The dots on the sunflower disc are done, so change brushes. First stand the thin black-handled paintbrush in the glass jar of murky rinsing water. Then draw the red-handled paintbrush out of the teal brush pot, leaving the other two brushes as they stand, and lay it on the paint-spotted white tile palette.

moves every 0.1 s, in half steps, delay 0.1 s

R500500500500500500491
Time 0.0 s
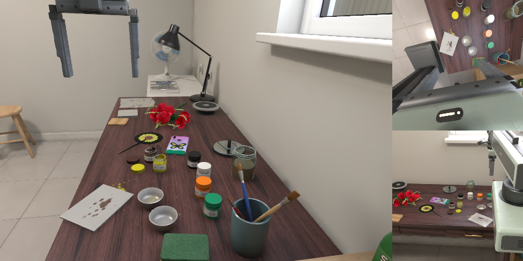C523 R457525367500600500599500516110e434458361

R497500512500502500500
R495500530500506500482
R490500555500512500500
R485500583500518500491
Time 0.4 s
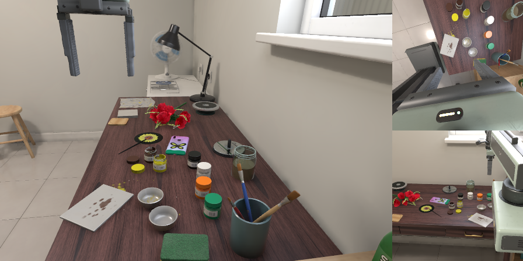C523 R456525374500600500599500512092e433458366

R483500599500522500500
R482500605500522500491
R482500605502522500500
R482500605502522500491
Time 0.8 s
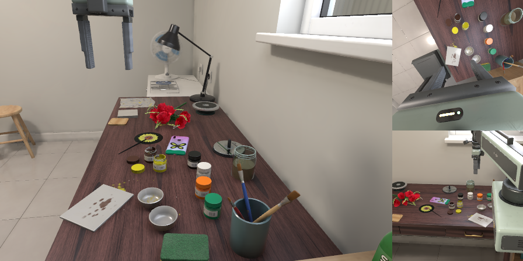C523 R453525395500600499600500495074e430458385

R482500603502522500500
R482500603502522500491
R482500605502522500500
R482500605502522500491
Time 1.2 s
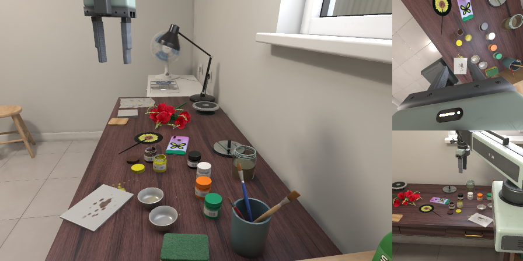C523 R449525418500600499598500478056e428458405

R482500603502522500500
R480500602502522500491
R480500602502522500500
R482500605502522500500
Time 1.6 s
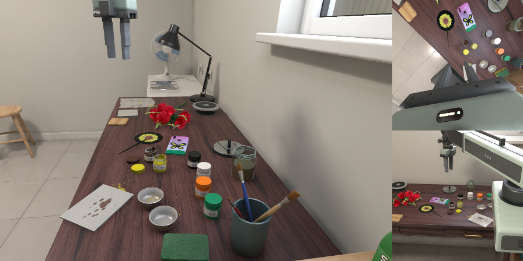C523 R445525440500600500593500462038e426458425

R483500601502520500500
R482500595500520500500
R486500573500516500500
R493500546502510500500
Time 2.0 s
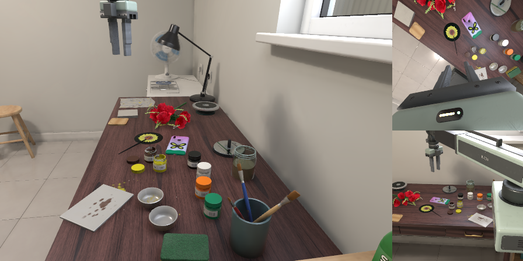C523 R441525460500600499586500449038e424458443

R497500520
hold
R500500500
hold
hold
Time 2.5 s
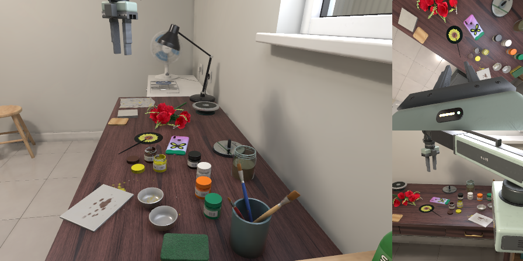C523 R441525463500600500585500448038e424458445

hold
R500504500
R500512500e498512500
R500520500e498520500
R500528500e498528500
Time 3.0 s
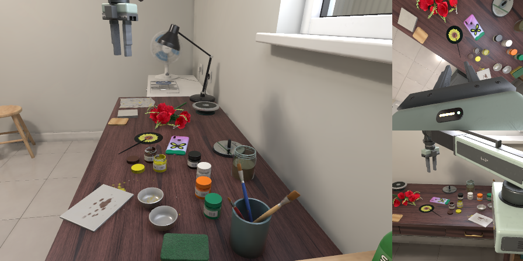C523 R441527463500600500585500448038e424460445

R500534500e498534500
R500542500e498540500
R500548500e498544500
R500554500e498544500
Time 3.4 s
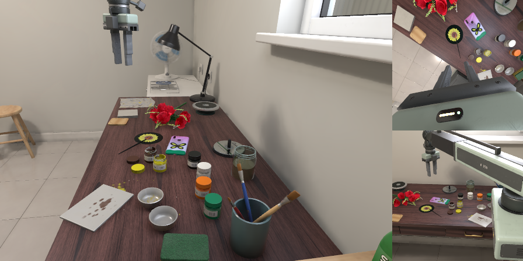C523 R441536463500600500585500448038e424469445

R500556500e498544500
R500556500e498544500
R500558500e498544500
R500556500e498544500
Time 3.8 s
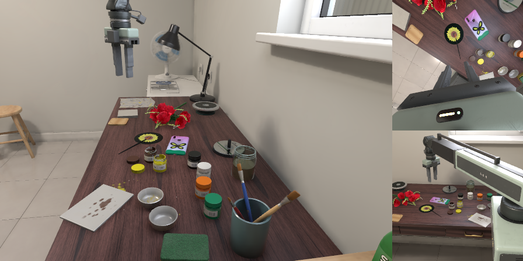C523 R441546463500600500585500448038e424479445

R500558500e498544500
R500558500e498544500
R500558500e498544500
R500558500e498544500
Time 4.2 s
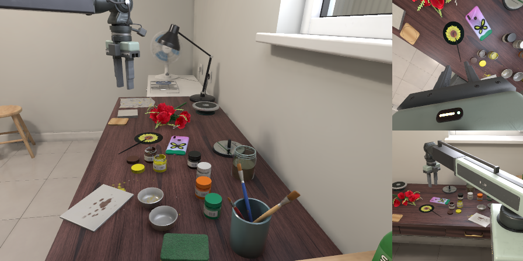C523 R441556463500600500585500448038e424489445

R500558500e498544500
R500558500e498544500
R500558500e498544500
R500556500e498544500
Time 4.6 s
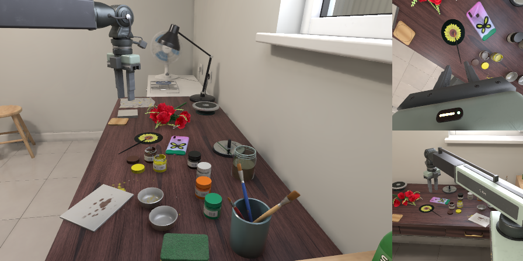C523 R441566463500600500585500448038e424499445

R500556500e498544500
R500556498e498544500
R500558498e498544500
R500558500e498544500
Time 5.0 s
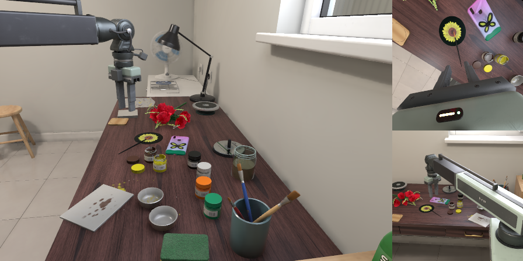C523 R441576463500600500585500448038e424509445

R500556500e500544500
R500558500e498544500
R500558500e498544500
R500558500e498544500
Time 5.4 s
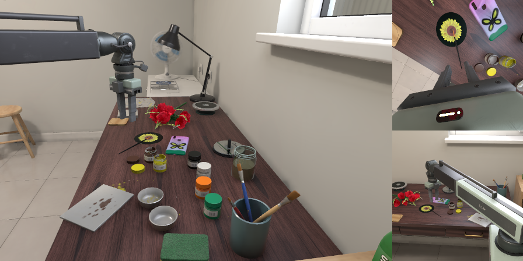C523 R441586463500600500585500448038e424519445

R500558500e498544500
R500556500e498544500
R500558500e498544500
R500556500e498544500
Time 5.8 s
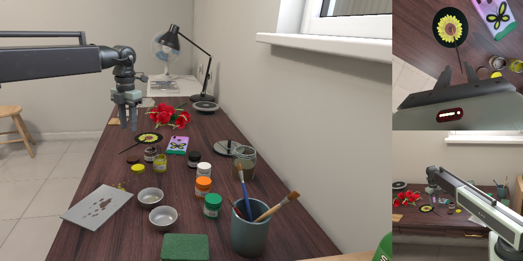C523 R441596463500600500585500448038e424529445

R500552500e498544500
R500546500e500544500
R500536500e498536500
R500522500e498522500
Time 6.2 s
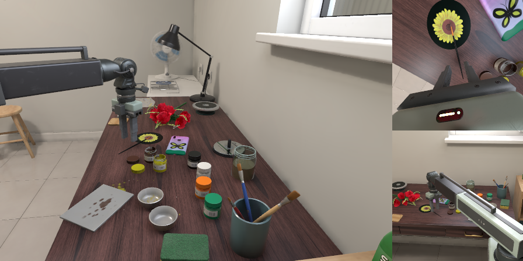C523 R441605463500600500585500448038e424538445

R500510500e498510500
hold
hold
hold
R500506500
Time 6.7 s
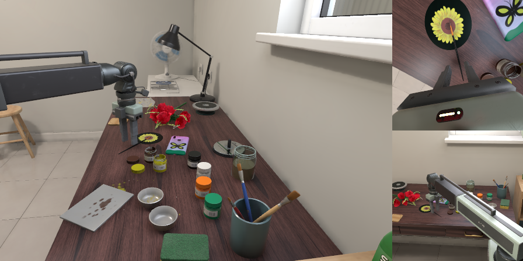C523 R441606463500600500585500448038e424539445

R500518500e498518500
R500528500e498528500
R500526500e498526500
hold
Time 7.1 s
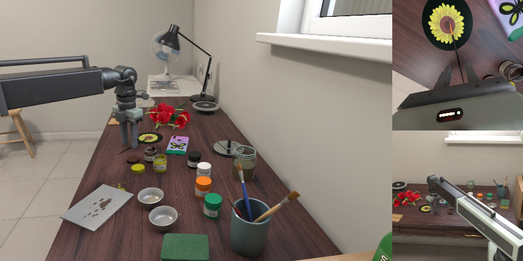C523 R441611463500600500585500448038e424544445

hold
hold
R503500495500500500492
R504500491500502500462
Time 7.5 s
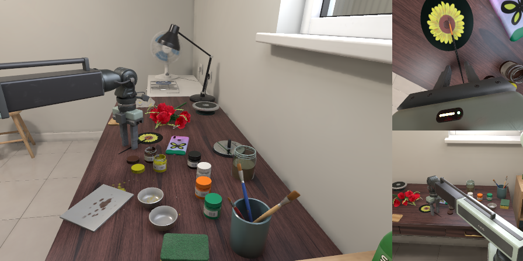C523 R441611462500600500585500448038e424544445

hold
hold
hold
hold
hold
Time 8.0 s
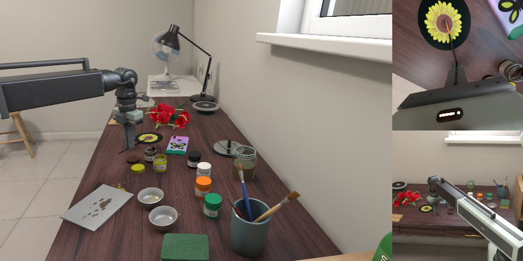C523 R442611462500600500585500447003e425544444

R500496500
R500482500e498482500
R500466500e498466500
R500458500e498458500
R500464500e498464500
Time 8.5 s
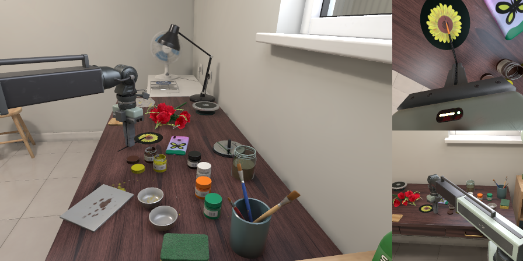C523 R442607462500600500585500447003e425538444

R500478500e498478500
hold
hold
R500500498500498498500
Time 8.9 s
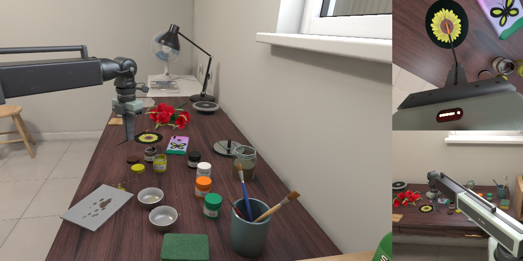C523 R442603462500600500585500447003e425536444

R507500496497498495500
R515500491492496490500
R526496486486492482500
R535492482482488475500
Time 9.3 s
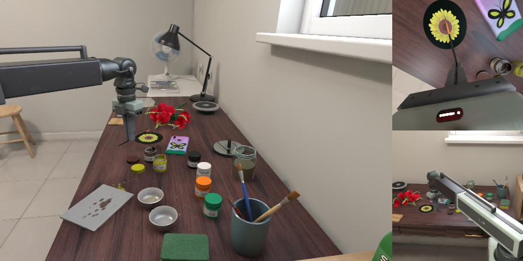C523 R444603460505600496586494450003e423536446

R540486481478486472500
R542482482478484472500
R544476482478484472500
R546472483478484474500
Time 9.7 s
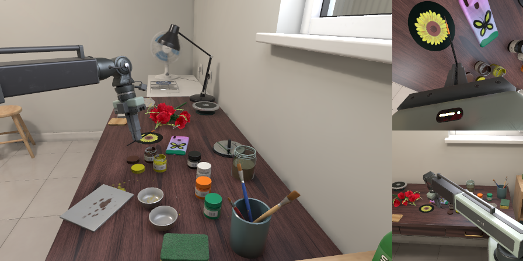C523 R453599456526595483587469462003e418536450

R546468483477482476500
R548464481475482477500
R552462480474482479500
R557460479473480483500
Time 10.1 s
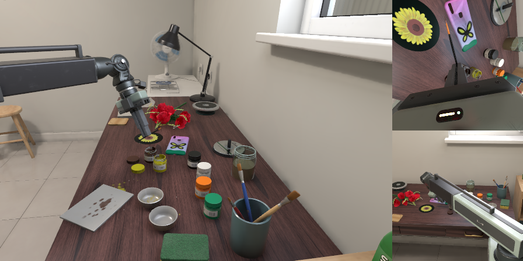C523 R463593452545585471584449481003e417536453

R560460474471480484500
R563458472470482486500
R566458469468482488500
R568458468467482492500
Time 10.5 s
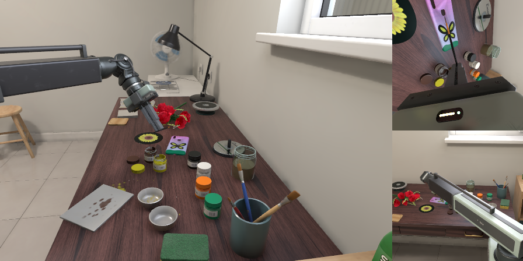C523 R476584447557572462579440505003e422536454

R571456464467484492500
R573454463467484492500
R573450463467484494500
R573448465467486494500
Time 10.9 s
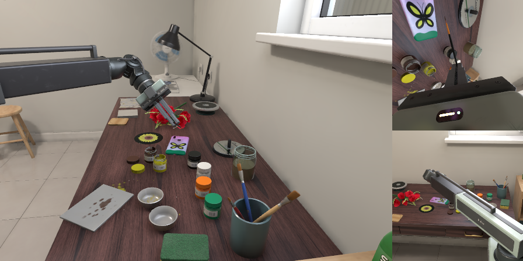C523 R492575439566559453574440530003e432536452

R571448464465486491500
R568448466465486493500
R570448468465486493500
R569448470466486496500
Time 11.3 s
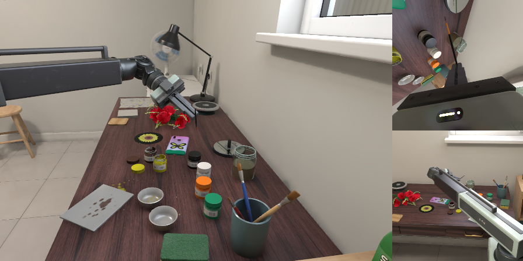C523 R507565431573543447568448552003e441536449

R568450474466486498500
R570454474465486499500
R570462474466486504500
R573470473467484506500
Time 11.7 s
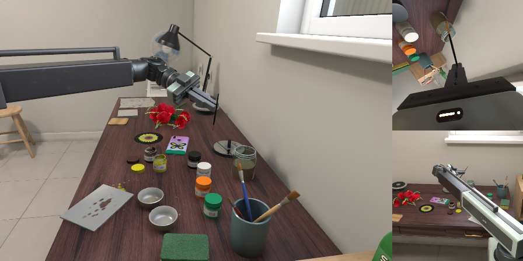C523 R522555425579529446561464570003e452536445

R575480473470484511500
R575490472471484515500
R573498473473484516500
R568504474478484515500
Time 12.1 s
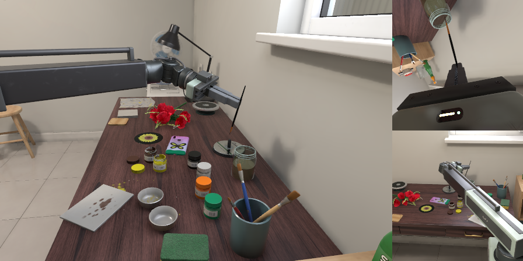C523 R539552419582524449555487583003e465535438

R548506481485488511500
R526504488490494506500
R509502496495498503500
R502502499
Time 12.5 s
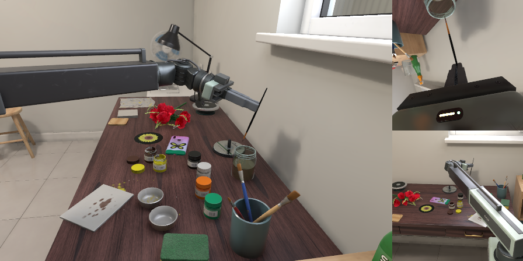C523 R548553416584526452549500587003e471535434

hold
hold
hold
R500504500
R500516500e499518498
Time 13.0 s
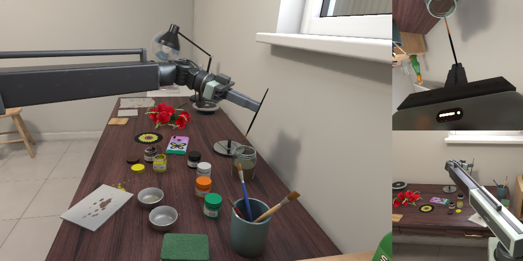C523 R548553415584526452549500587003e471536434

R500534500e499532498
R500548500e500542498
R500554500e500546498
R500556500e500544498
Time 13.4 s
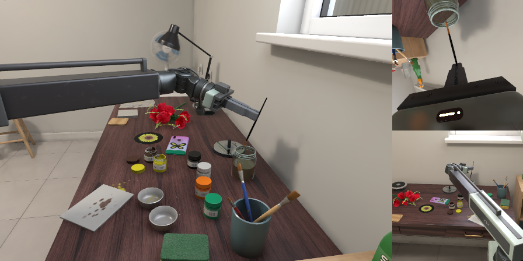C523 R548562415584526452549500587003e471544434

R500552500e500544498
R500542500e498544500
R500524500e498532500
hold
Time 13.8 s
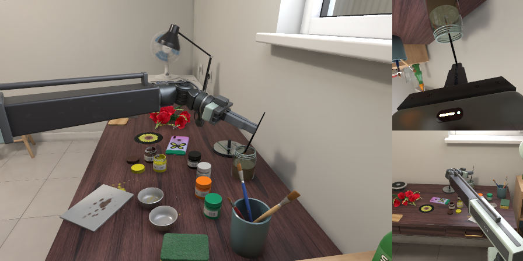C523 R548571415584526452549500587003e471554434

hold
hold
hold
hold
R502512499503500505500
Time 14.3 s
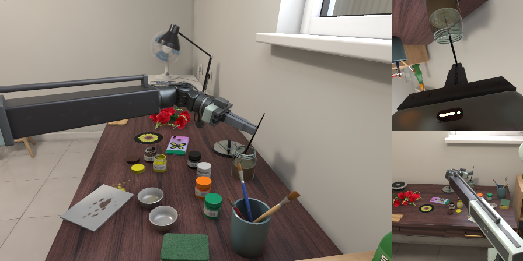C523 R548571415584526452549500587003e471553434

R504526499506500510500
R507538498509500515500
R507544496510500517500
R505542495508498517500
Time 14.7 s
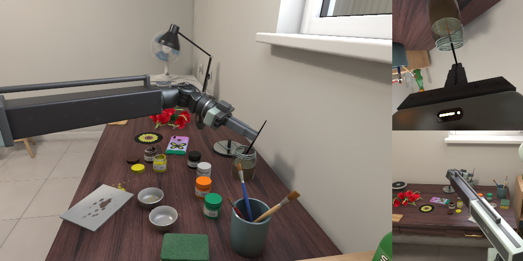C523 R549578415581536454549500587003e474553433

R502534499507498514526
R502520500504500507500
hold
hold
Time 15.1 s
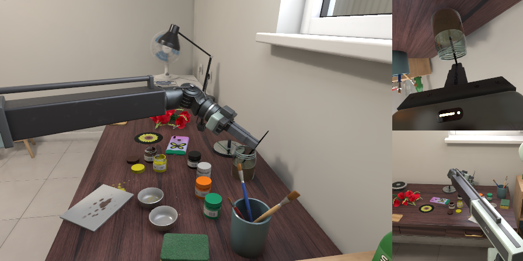C523 R550582415579543456549500587003e476553432

hold
hold
hold
hold
R491490504497500495500
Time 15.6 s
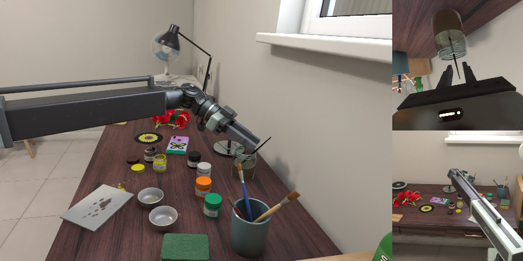C523 R550582415579543456549500587029e476553432

R482480508496500491500
R468470504495502486500
R460466494498506483500
R462476464506514485500
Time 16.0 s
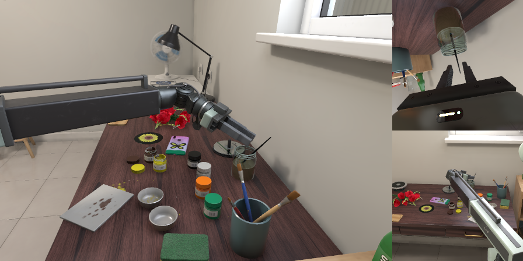C523 R543577415581535453551497586029e468553433

R470494433513520489500
R478506416519522490500
R482510415521524491500
R480514417520526493500
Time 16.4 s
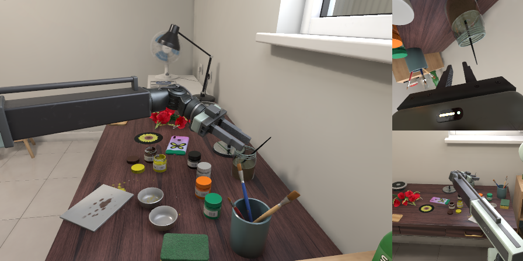C523 R538577399576535445563482576029e466553423

R471516420520528495500
R455516427520528495500
R439514429518526492500
R431510431517526492500
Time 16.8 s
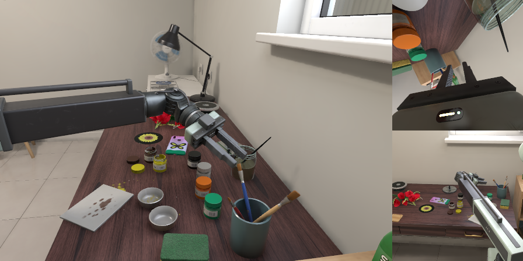C523 R528580382567540437574468559029e462553413

R431506429515526489500
R445500424514524485500
R460494420511524482500
R483488419509524482500
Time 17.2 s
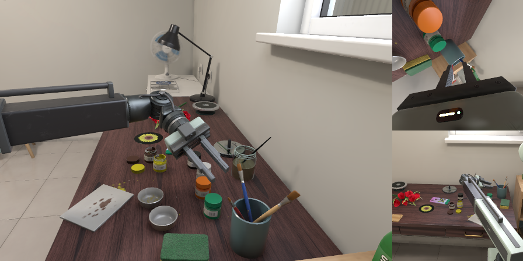C523 R516580366559540430579455541029e455553402

R502484428505522481500
R509486449503516486500
R507492471502508492500
R503496488
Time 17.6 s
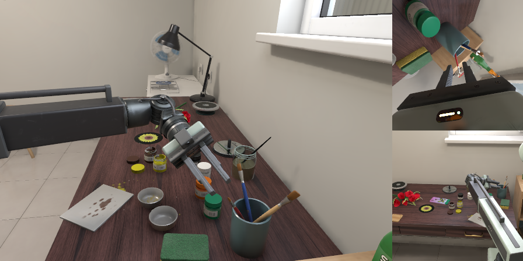C523 R517578354555536425578445530029e458553395

hold
R500498500500500500500
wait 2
R508504485502502500500
R516512471503502503500
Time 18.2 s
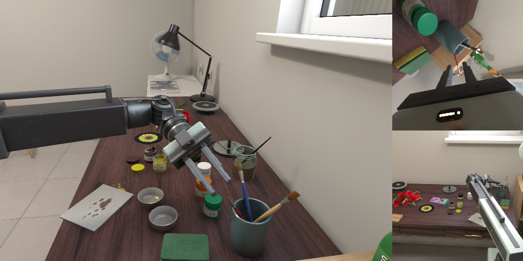C523 R517578353554536424578445529029e459553394

R522516460505502503500
R523516458507500504500
R519514466505500503500
R512510478503500503500
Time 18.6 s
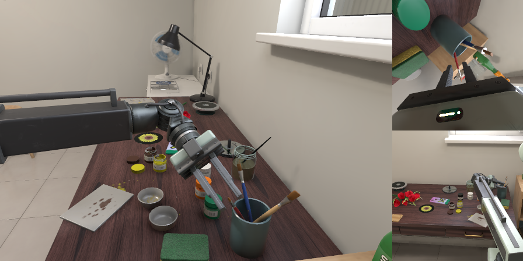C523 R522581344553541426580446526029e464553386

R507506489
hold
hold
R500498502500500500470
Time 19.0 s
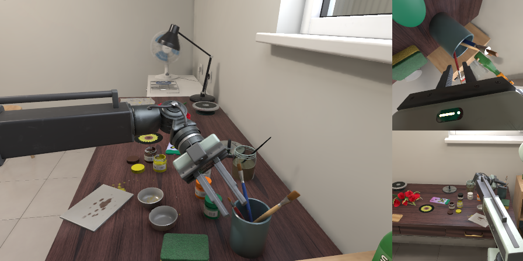C523 R523582343552542426580446526029e465553384

hold
R500500500
hold
hold
hold
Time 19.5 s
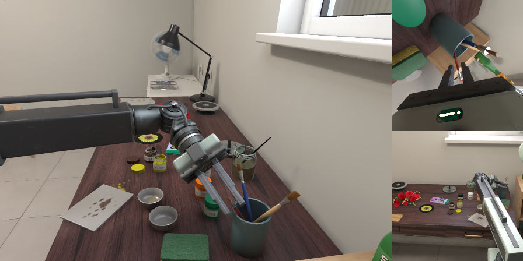C523 R523582343552542426580446526006e465553384

hold
hold
R498496500499496498500
R497490497497492497500
R492482492493488494500
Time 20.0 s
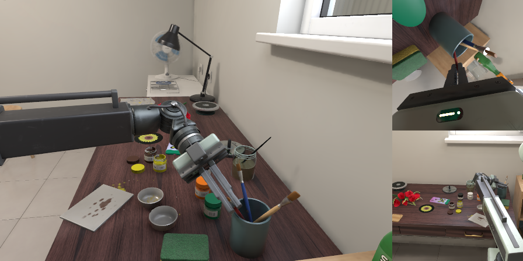C523 R523581343554541427579446528005e463553383

R489474487492484492500
R487468486490482489500
R487468486490480489500
R485468486490480489500
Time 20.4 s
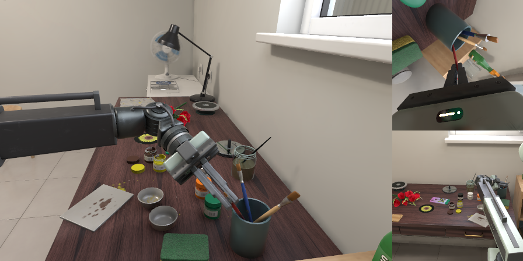C523 R520576341565533431572443540005e452553377

R484466483488480489500
R485466484488480489500
R485466486490480489500
R485468486490482489500
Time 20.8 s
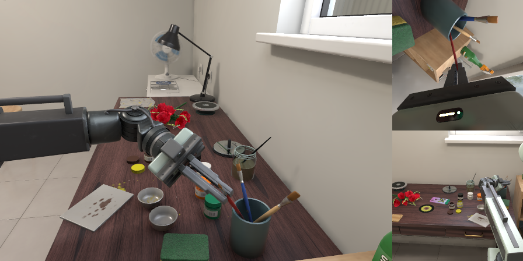C523 R517569337577523440560442555005e441553369

R487470486490482489500
R490476489492486492500
R493484494495490495500
R497492497
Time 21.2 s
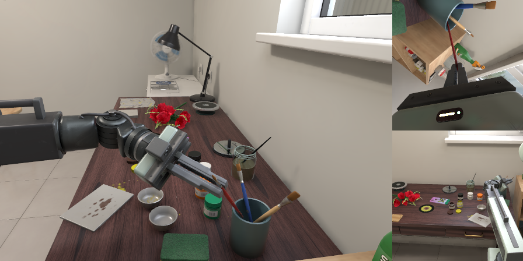C523 R514564335584515448550442565005e434553362

hold
hold
hold
R500494500
R500482500e501482502
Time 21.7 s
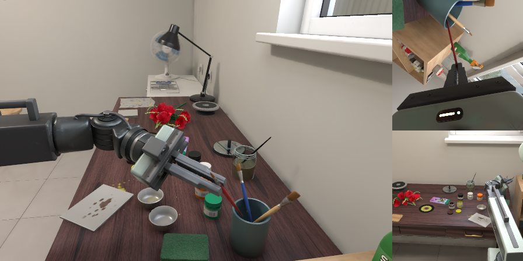C523 R514563334585514449549442565005e434553362

R500466500e501468502
R500452500e500458502
R500448500e500454502
R500454500e500456502
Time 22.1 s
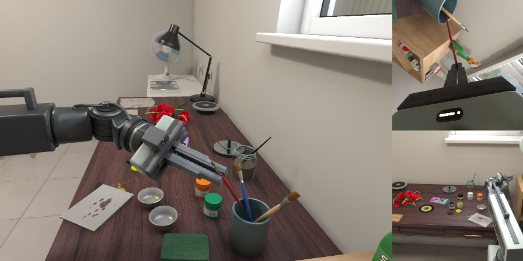C523 R514555334585514449548442566005e434545362

R500466500e500464500
R500484500
hold
hold
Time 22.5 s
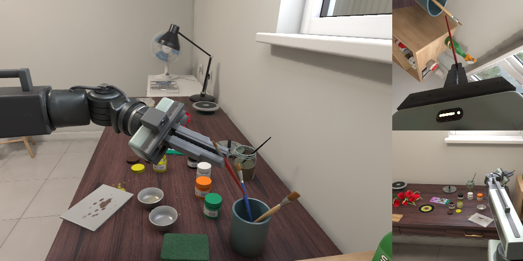C523 R514549334585514449549442565005e434540362

R492510506506500501500
R483522512512498503500
R470538519521496507500
R462550528529494509500
